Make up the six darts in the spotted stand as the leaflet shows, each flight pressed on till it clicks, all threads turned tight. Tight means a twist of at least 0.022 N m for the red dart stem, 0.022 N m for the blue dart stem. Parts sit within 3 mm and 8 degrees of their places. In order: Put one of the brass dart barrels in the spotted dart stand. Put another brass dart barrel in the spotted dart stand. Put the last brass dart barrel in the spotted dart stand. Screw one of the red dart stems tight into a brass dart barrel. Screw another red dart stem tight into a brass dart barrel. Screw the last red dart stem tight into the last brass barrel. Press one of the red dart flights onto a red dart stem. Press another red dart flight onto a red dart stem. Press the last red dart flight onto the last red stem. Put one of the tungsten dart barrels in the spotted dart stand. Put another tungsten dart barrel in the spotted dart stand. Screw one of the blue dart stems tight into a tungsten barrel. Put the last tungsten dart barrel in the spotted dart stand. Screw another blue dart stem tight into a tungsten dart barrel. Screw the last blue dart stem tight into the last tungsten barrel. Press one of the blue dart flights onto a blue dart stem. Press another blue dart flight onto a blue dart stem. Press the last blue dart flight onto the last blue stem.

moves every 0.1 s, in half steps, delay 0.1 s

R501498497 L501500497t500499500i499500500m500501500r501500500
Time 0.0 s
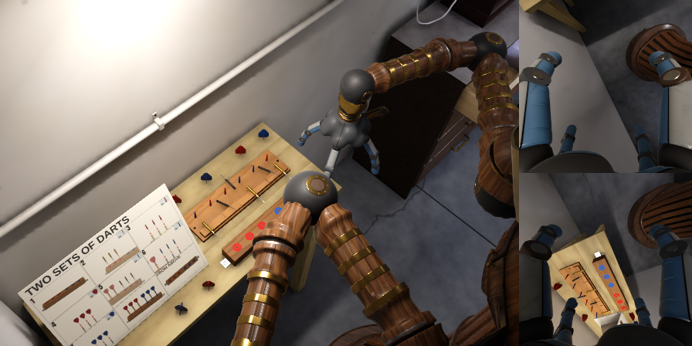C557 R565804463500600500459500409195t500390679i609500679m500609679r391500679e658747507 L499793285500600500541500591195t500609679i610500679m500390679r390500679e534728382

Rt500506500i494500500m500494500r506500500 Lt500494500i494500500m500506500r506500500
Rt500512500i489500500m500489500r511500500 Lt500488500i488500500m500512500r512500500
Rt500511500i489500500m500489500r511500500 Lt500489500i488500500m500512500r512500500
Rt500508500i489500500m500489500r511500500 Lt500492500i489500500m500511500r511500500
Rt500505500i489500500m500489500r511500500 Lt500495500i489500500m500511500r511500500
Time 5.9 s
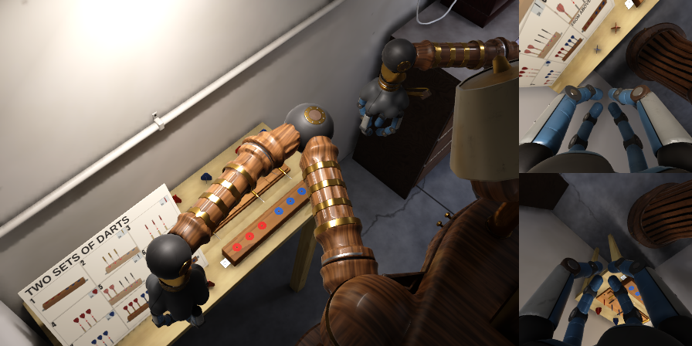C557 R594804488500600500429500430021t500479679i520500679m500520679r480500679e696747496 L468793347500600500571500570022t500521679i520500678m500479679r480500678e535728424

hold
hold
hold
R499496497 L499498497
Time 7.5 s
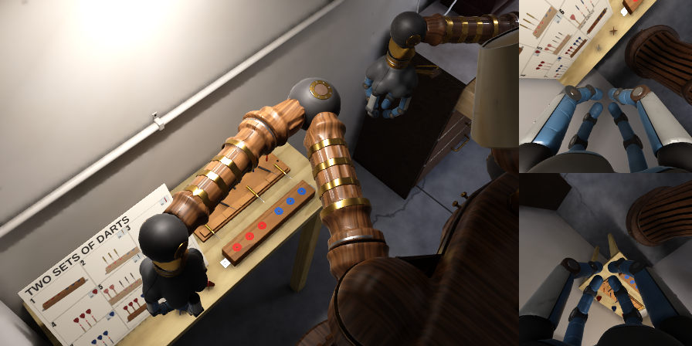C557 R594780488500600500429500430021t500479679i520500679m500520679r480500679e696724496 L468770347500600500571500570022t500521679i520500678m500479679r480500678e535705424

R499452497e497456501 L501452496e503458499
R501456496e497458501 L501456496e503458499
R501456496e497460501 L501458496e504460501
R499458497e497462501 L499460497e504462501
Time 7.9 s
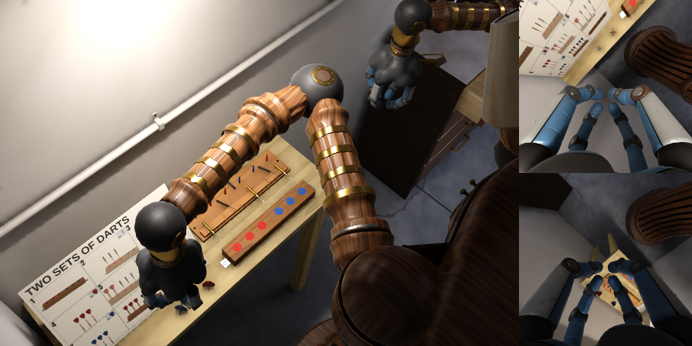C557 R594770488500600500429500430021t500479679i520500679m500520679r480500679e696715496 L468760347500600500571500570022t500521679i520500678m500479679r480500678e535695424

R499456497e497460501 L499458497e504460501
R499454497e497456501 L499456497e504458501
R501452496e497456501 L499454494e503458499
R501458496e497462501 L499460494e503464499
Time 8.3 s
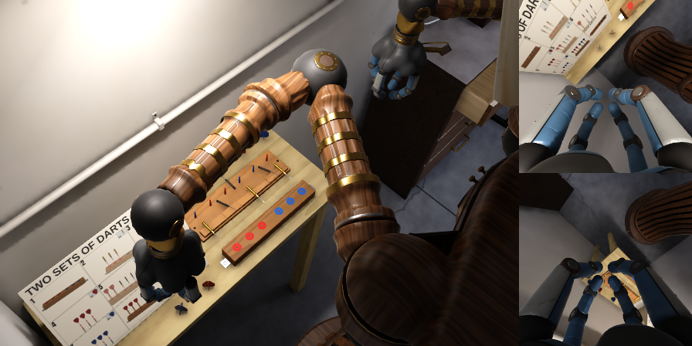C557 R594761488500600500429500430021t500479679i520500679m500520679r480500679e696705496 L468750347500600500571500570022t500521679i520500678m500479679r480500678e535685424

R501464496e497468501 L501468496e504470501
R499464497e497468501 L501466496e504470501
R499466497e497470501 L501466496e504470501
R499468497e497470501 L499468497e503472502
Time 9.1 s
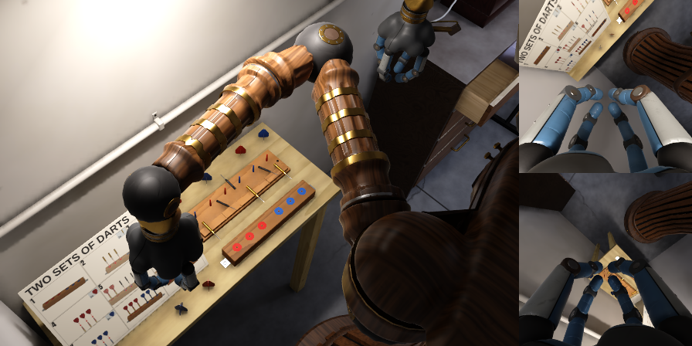C557 R594745488500600500429500430021t500479679i520500679m500520679r480500679e696689496 L468735347500600500571500570022t500521679i520500678m500479679r480500678e535670424

R501458496e497462501 L499458497e504462501
R501456496e496460502 L501458496e504462501
R499462497e496466502 L501464496e504468501
R499468497e496472502 L499470494e503474502
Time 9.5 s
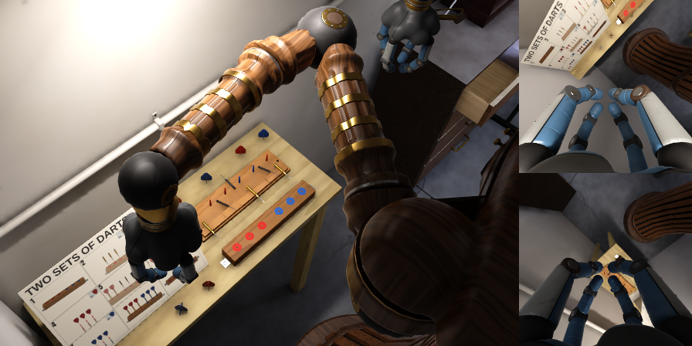C557 R594736488500600500429500430021t500479679i520500679m500520679r480500679e696681496 L468726347500600500571500570022t500521679i520500678m500479679r480500678e535661424

R499468497e497470501 L499470494e503472502
R501462496e497464501 L501464496e503466502
R501456496e497460501 L501456496e504460501
R501456496e496460502 L501458496e504460501
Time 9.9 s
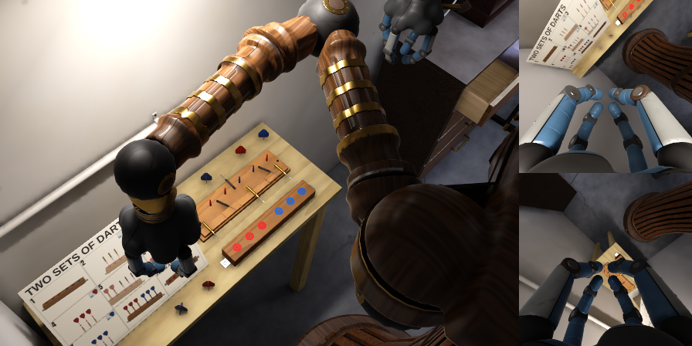C557 R594728488500600500429500430021t500479679i520500679m500520679r480500679e696673496 L468718347500600500571500570022t500521679i520500678m500479679r480500678e535653424

R501460496e496464502 L501462496e504464501
R499466494e497468501 L499468497e504470501
R499474494e497472501 L499476497e503474502
R499482497e499480502 L498484496e505484503
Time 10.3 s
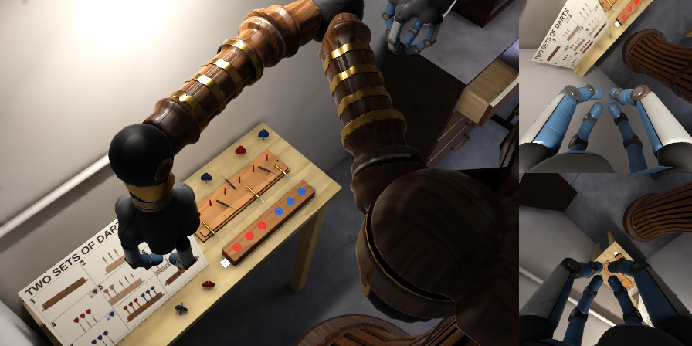C557 R594721488500600500429500430021t500479679i520500679m500520679r480500679e696665496 L468711347500600500571500570022t500521679i520500678m500479679r480500678e535645424

L499492494e503490499
L501496496e504500501
R501494496
hold
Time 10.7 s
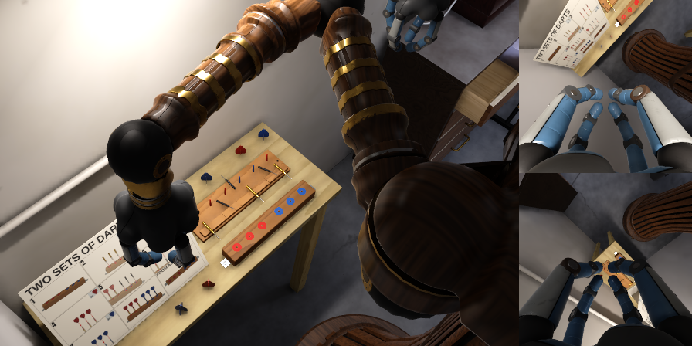C557 R594720488500600500429500430021t500479679i520500679m500520679r480500679e696664496 L468710347500600500571500570022t500521679i520500678m500479679r480500678e535644424

hold
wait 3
L499498494
L500498493499498502500
L498498492497498501500
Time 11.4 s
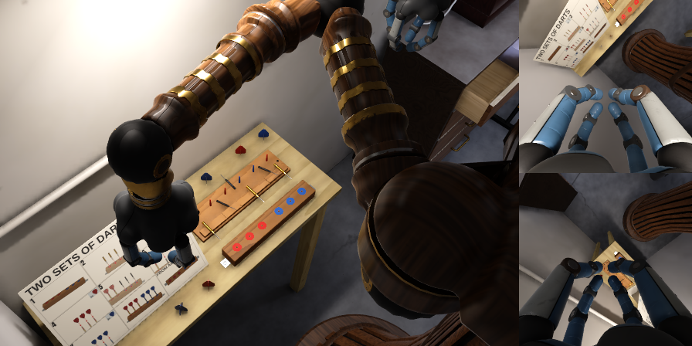C557 R594720488500600500429500430021t500479679i520500679m500520679r480500679e696664496 L468710346499600499571501571022t500521679i520500678m500479679r480500678e535645424

L500498490497498501500
L498498489497496501500e500514500
L496498488497496501500e501520503
L496496488496496502500e503524502
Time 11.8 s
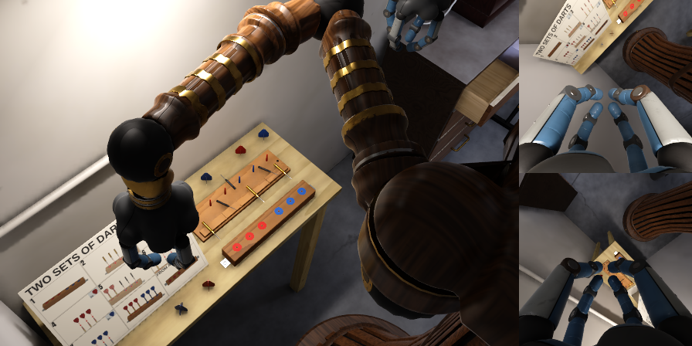C557 R594720488500600500429500430021t500479679i520500679m500520679r480500679e696664496 L467710345499600497569503572022t500521679i520500678m500479679r480500678e535647424

L496496488496494502500
L497498486496494502500
L497496483493494503500e504524501
L497496483493494503500e505534503
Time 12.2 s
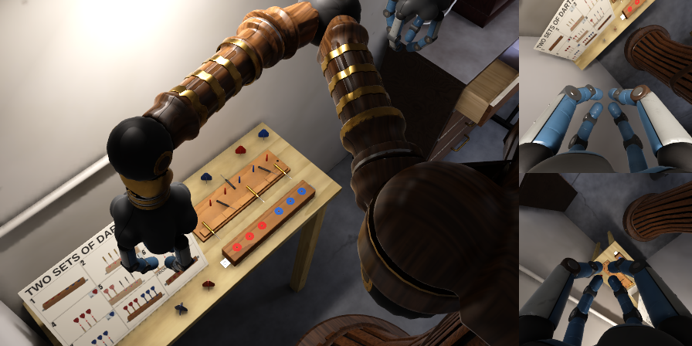C557 R594720488500600500429500430021t500479679i520500679m500520679r480500679e696664496 L466709343498600493565507575022t500521679i520500678m500479679r480500678e535651425

L496494485493494503500e502534504
L495494482493492503500e503530502
L496496481492492504500e506532499
L494492481492492504500e503530499
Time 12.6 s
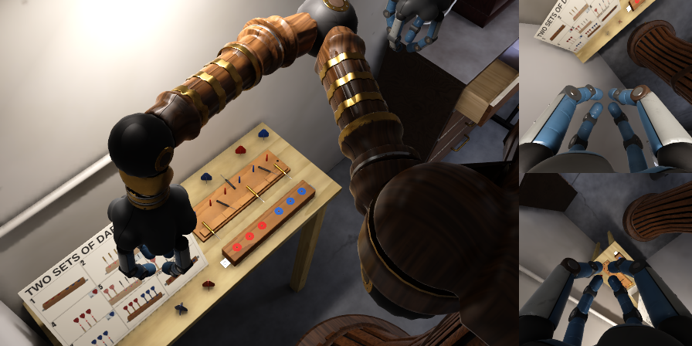C557 R594720488500600500429500430021t500479679i520500679m500520679r480500679e696663496 L465707339495599486560514579022t500521679i520500678m500479679r480500678e534657425

L494494481492492504500e501534498
L496494481491490503500e504544501
L495490482491490506500e507542500
L495492479491490506500e504542498
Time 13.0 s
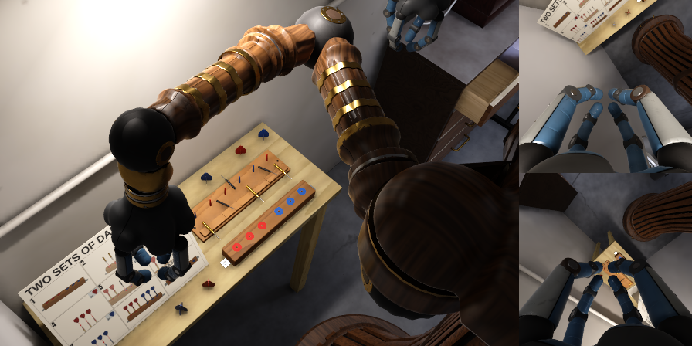C557 R594720488500600500429500430021t500479679i520500679m500520679r480500679e696664496 L464706336493598480555520581022t500521679i520500678m500479679r480500678e534665424

L496490478489490505500e502542497
L495490479488490506500e505544493
L495490479488488506500e505548493
L495488479489488509500e504548491
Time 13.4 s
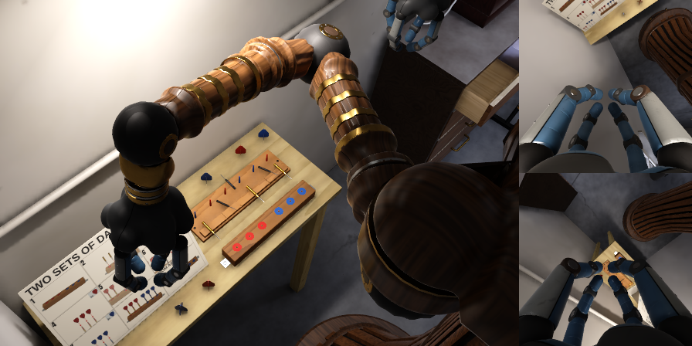C557 R594720488500600500429500430021t500479679i520500679m500520679r480500679e696664496 L463703332490595471546530583022t500521679i520500678m500479679r480500678e534674423

L495490479489490509500e504552491
L496488481487490508500e505552489
L495486482487488508500e504550488
L495486482489488509500e503556485
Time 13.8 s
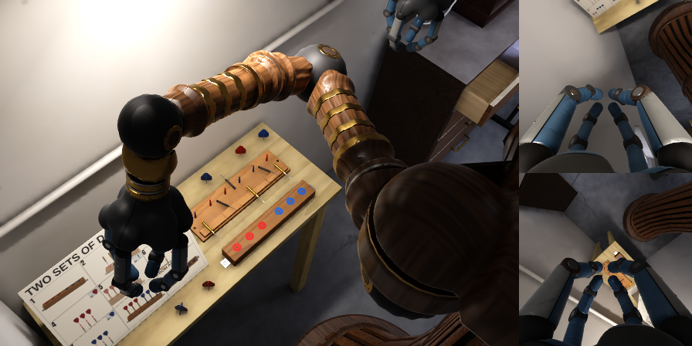C557 R594720488500600500429500430021t500479679i520500679m500520679r480500679e696664496 L461701329487591462537541584022t500521679i520500678m500479679r480500678e534685421

L495488482488488511500e504556483
L495488482488488511500e504554483
L497486483486488510500e504556481
L499484484485490511500e507560476
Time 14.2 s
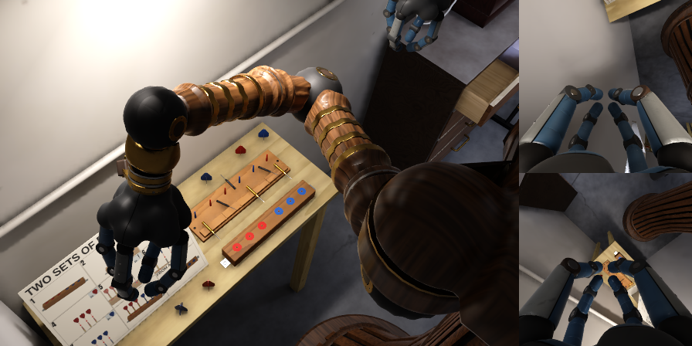C557 R594720488500600500429500430021t500479679i520500679m500520679r480500679e696664496 L460697326484586451525551582022t500521679i520500678m500479679r480500678e534696417

L497486486486490513500e507560476
L496486488486488513500e504560473
L498486489485488514500e506558470
L500486490485490514500e507558469
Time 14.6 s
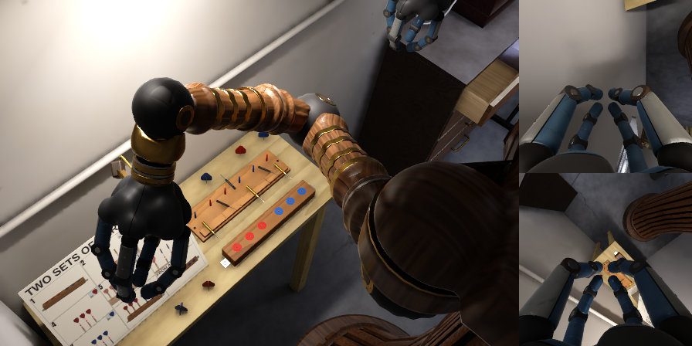C557 R594720488500600500429500430021t500479679i520500679m500520679r480500679e696664496 L460694323480578441513562577022t500521679i520500678m500479679r480500678e534709411

L498486492487492515500e507558466
L498488492487492515500e505556465
L500488493484492516500e507558461
L501488496484492516500e507560459
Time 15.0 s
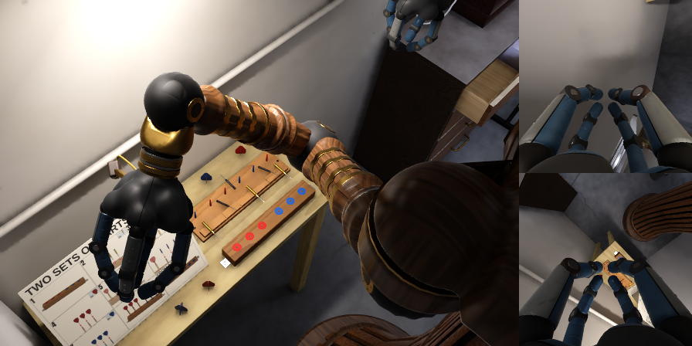C557 R594720488500600500429500430021t500479679i520500679m500520679r480500679e696664496 L459691322475568431500571571022t500521679i520500678m500479679r480500678e535721403

L502490497486492517500e506556456
L502490497486492517500e506554453
L503492499486494517500e508554450
L503494502486494517500e509552448
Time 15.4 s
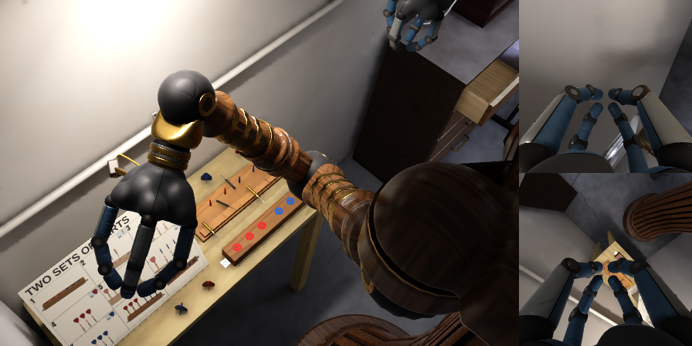C557 R594720488500600500429500430021t500479679i520500679m500520679r480500679e696664496 L460688323470557423486577562022t500521679i520500678m500479679r480500678e537734393

L503496502486496517500e509550448
L503496502487496518500e509548445
L506498502487496518500
L508500503486498517500e509546441
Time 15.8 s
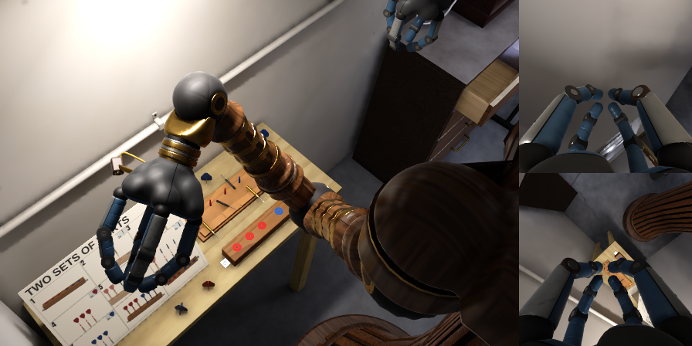C557 R594720488500600500429500430021t500479679i520500679m500520679r480500679e696664496 L461687324466544417473580553022t500521679i520500678m500479679r480500678e539744381

L507502505485498519500e508548435
L507504505486500520500e510542436
L508506506487500518500e511536435
L511508505487500518500e511534435
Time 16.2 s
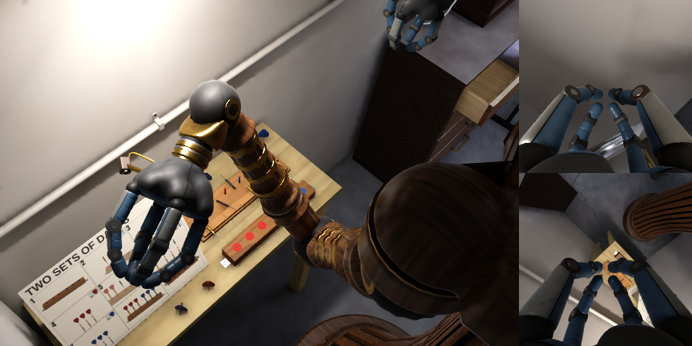C557 R594720488500600500429500430021t500479679i520500679m500520679r480500679e696664496 L462687326461529413461581544022t500521679i520500678m500479679r480500678e541754366

L511510505487502518500e512532433
L511512505487504518500e512530433
L511514505489504516500e513526431
L508516506489506516500e513522431
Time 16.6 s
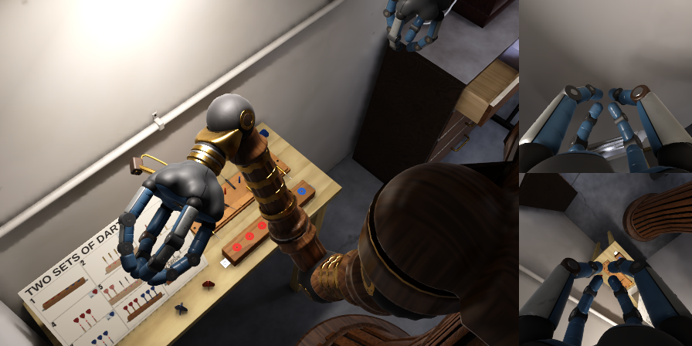C557 R594720488500600500429500430021t500479679i520500679m500520679r480500679e696664496 L465689328456515412451578538022t500521679i520500678m500479679r480500678e544761349

L505518506489508516500e513520429
L504520508488510514500e513518429
L500524510486512513500
L496528512486514510500
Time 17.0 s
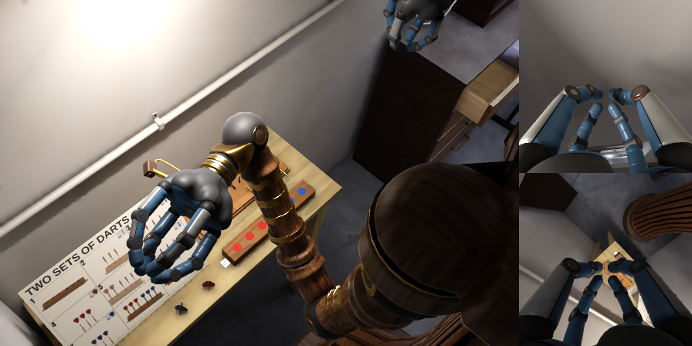C557 R594720488500600500429500430021t500479679i520500679m500520679r480500679e696664496 L465693331448501415444576535022t500521679i520500678m500479679r480500678e547766332

L490532515484518506500
L485538519483520503500
L482548522484524501500
L480558525482526497500e524502427
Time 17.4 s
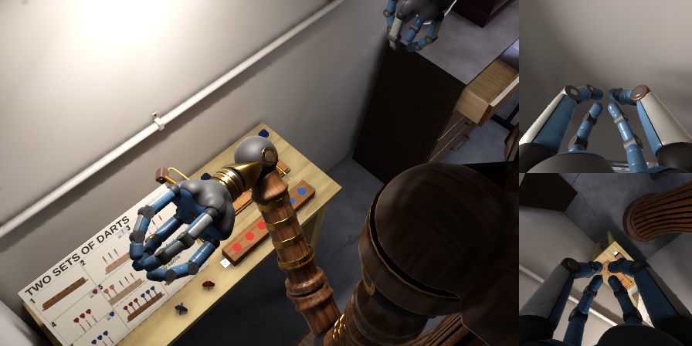C557 R594720488500600500429500430021t500479679i520500679m500520679r480500679e696664496 L462701337436488424447578533022t500521679i520500678m500479679r480500678e551767314

L479566527483528493500e531498431
L480576525484528489500e531494431
L485588526486530485500e532490430
L490598525487530484500e535488429
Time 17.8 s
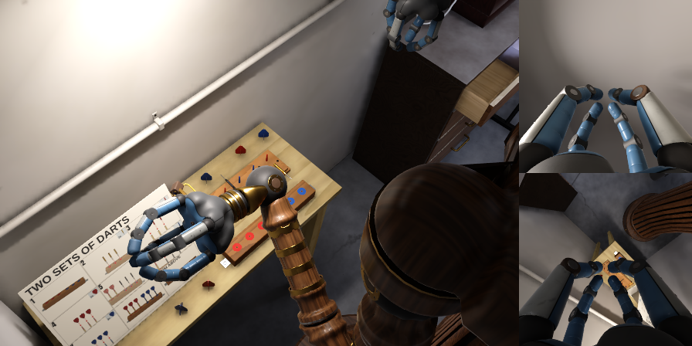C557 R594720488500600500429500430021t500479679i520500679m500520679r480500679e696664496 L457718344420484442459585532022t500521679i520500678m500479679r480500678e557766298

L498606520488530479500e538486431
L507616515489528478500e541484434
L515622510493526475500e542480436
L524626507494526474500e543476438
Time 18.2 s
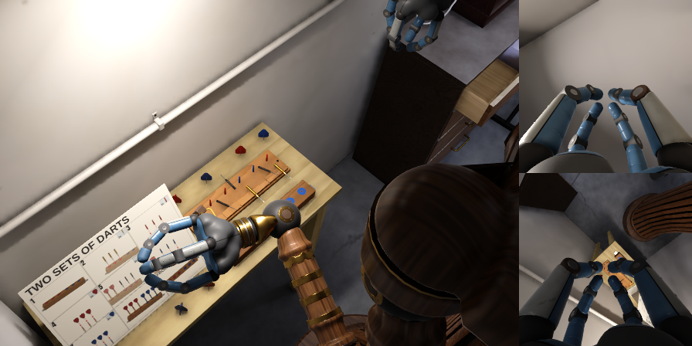C557 R594720488500600500429500430021t500479679i520500679m500520679r480500679e696664496 L458744349408493461480593531022t500521679i520500678m500479679r480500678e566762283

L535632502496526471500e547474440
L546640498500524466500e550472442
L557646495505524462500e551468448
L567652498511524456500e551466450
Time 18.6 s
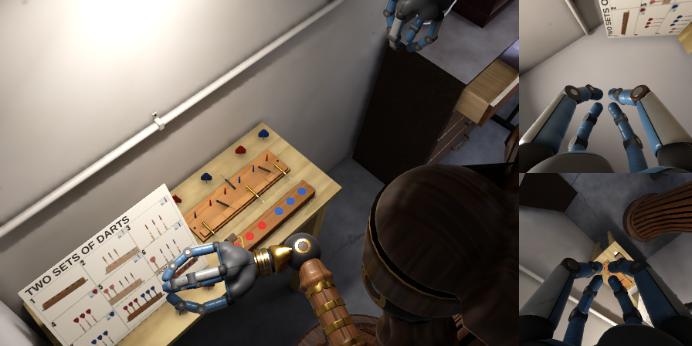C557 R594720488500600500429500430021t500479679i520500679m500520679r480500679e696664496 L468775350404515478508595531022t500521679i520500678m500479679r480500678e577756270

L573646504520522453500e547468460
L569626513526518455500e539474471
L560600522530512457500e530480482
L550576533533510462500e522486489
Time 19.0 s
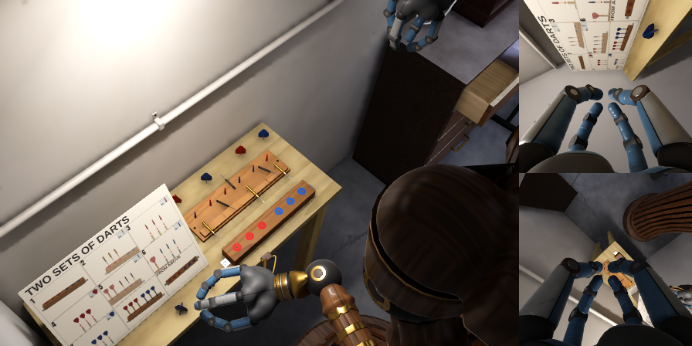C557 R594720488500600500429500430021t500479679i520500679m500520679r480500679e696664496 L483805354412547496541581542022t500521679i520500678m500479679r480500678e585750263

L543556540536508466500e517490493
L538540543537506467500e513492495
L533526547538504470500e509494497
L529516549538504473500e508496498
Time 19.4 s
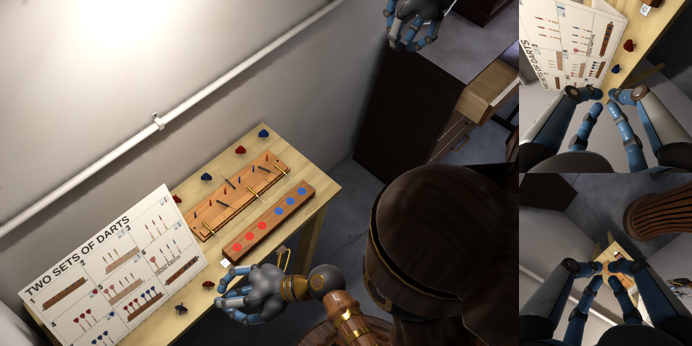C557 R594720488500600500429500430021t500479679i520500679m500520679r480500679e696664496 L493816364426565514560555559022t500521679i520500678m500479679r480500678e589748262

L526508550537502475500e506498499
L525500549539500476500e503498499
L521494546538500477500e504498498
L518490544536500479500e503498499
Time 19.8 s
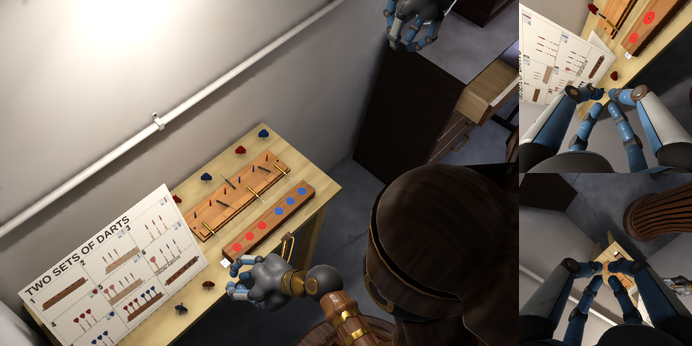C557 R594720488500600500429500430021t500479679i520500679m500520679r480500679e696664496 L500817376439572534567525570022t500521679i520500678m500479679r480500678e591748262

L516486543534498480500e502500501
L514482539534496480500e501500503
L512482535531496480500e502500501
L511484530528496481500e501500503
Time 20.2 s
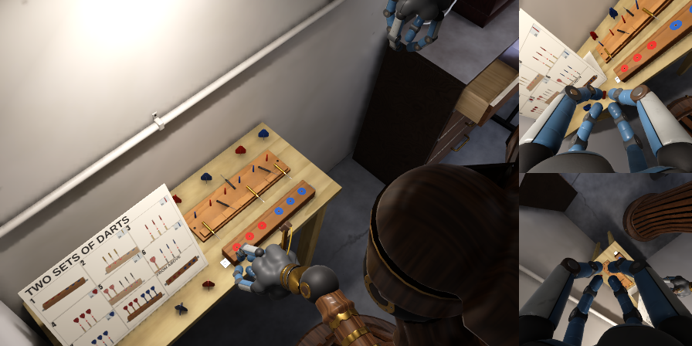C557 R594720488500600500429500430021t500479679i520500679m500520679r480500679e696664496 L504814386449570549566496575022t500521679i520500678m500479679r480500678e592748262

L508484527527494482500e501502503
L506484523524494483500e501504503
L504486519523494482500e499504504
L503488517521494483500
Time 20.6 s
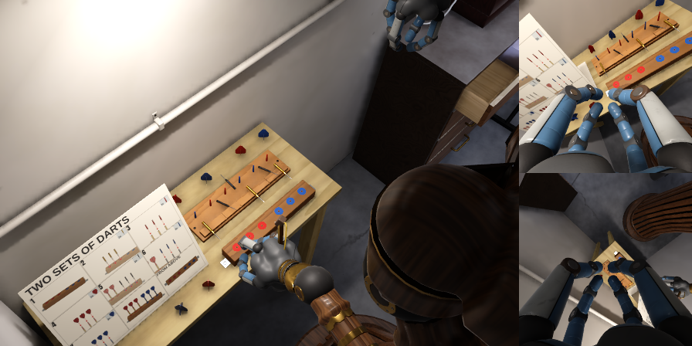C557 R594720488500600500429500430021t500479679i520500679m500520679r480500679e696664496 L506811392456567559560473575022t500521679i520500678m500479679r480500678e592748264

L501490516519494484500
L503492514517494483500e500504507
L499492512516494484500
L500494510515494486500
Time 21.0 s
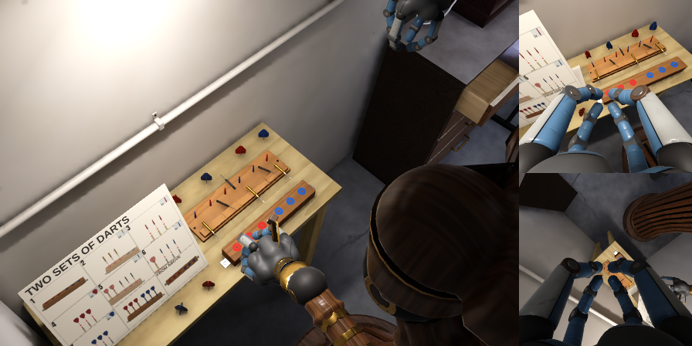C557 R594720488500600500429500430021t500479679i520500679m500520679r480500679e696664496 L507809396461565566552456574022t500521679i520500678m500479679r480500678e592749265

L499494509515494486500e498504506
L499494509513494485500e499504509
L500494507512496486500e499506509
L498496506511496488500
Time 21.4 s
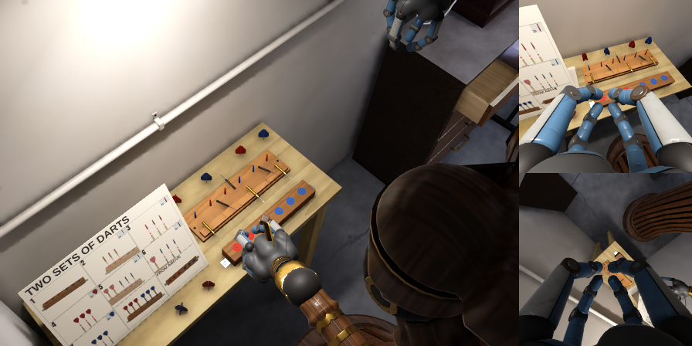C557 R594720488500600500429500430021t500479679i520500679m500520679r480500679e696664496 L507808399465562570543444571022t500521679i520500678m500479679r480500678e592750266

L498496503511496488500
L498496503508496488500
L499496504507498490500e499504509
L499496504508498491500
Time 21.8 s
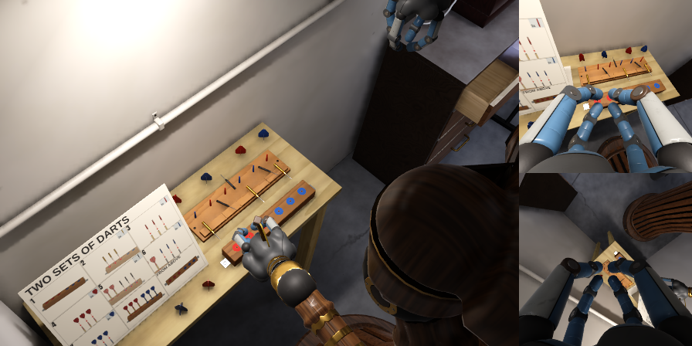C557 R594720488500600500429500430021t500479679i520500679m500520679r480500679e696664496 L506807401469561573536436568022t500521679i520500678m500479679r480500678e591751267

L499496502508498491500
L499496502506498492500
L499496502505498493500
L497496501506498495500
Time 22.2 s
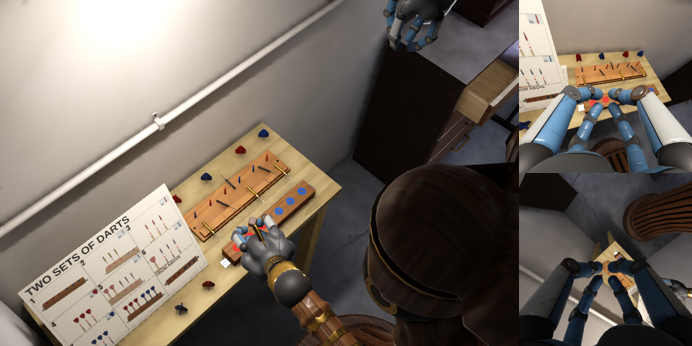C557 R594720488500600500429500430021t500479679i520500679m500520679r480500679e696664496 L506806402471559575531431566022t500521679i520500678m500479679r480500678e590751268

L497496501506498495500e504502508
L497496501503498495500
L500496500502498497500
hold
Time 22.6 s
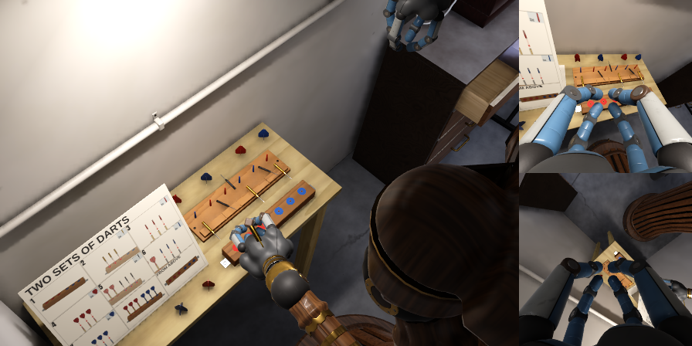C557 R594720488500600500429500430021t500479679i520500679m500520679r480500679e696664496 L506806403472558577527428564022t500521679i520500678m500479679r480500678e591751269

L499498497501500498500
hold
hold
hold
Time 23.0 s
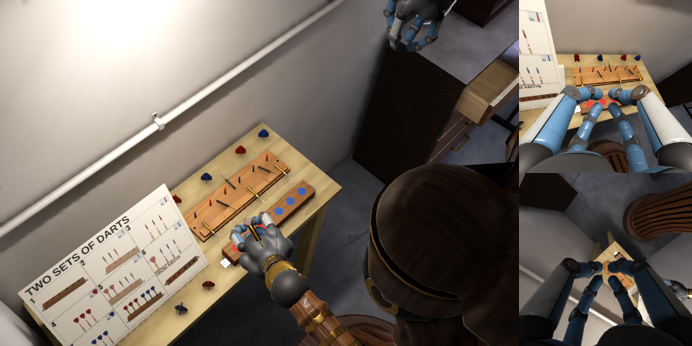C557 R594720488500600500429500430021t500479679i520500679m500520679r480500679e696664496 L506806403472558577526428564022t500521679i520500678m500479679r480500678e591751269

hold
R498498496
R495498497501502503500
R491496496
R488496496501502503500e491516503
R485496497499504504500e489522502
